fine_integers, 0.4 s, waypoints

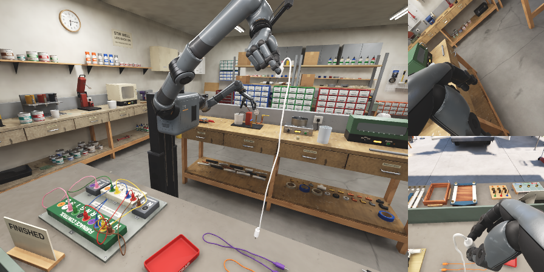R 679 -423 650, 57 -5 -82, -31 -94 -16, 1, tips 15 34 123, 24 58 126, 6 45 63, -14 43 56. L 332 635 359, 0 0 -100, -100 0 0, 96, tips 17 13 122, 29 -106 123, 6 -107 125, -18 -107 121. Base. Camera 757 -995 634, -44 84 -32, 88 47 2
67949,-42322,65008,-28942,5411,-9178,111,1509,3406,12309,2450,5842,12559,560,4492,6315,-1359,4311,5603,33238,63536,35870,22211,-22215,1,9600,1684,1263,12196,2906,-10597,12349,560,-10688,12460,-1799,-10703,12099,0,0,0

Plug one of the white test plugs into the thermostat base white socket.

67927,-42330,64997,-28941,5410,-9183,0,1680,4163,12115,2351,5034,12299,560,4493,6306,-1349,4316,5594,33222,63539,35873,22221,-22219,-16,9600,1684,1263,12196,2906,-10597,12349,560,-10688,12460,-1799,-10703,12099,3,0,0
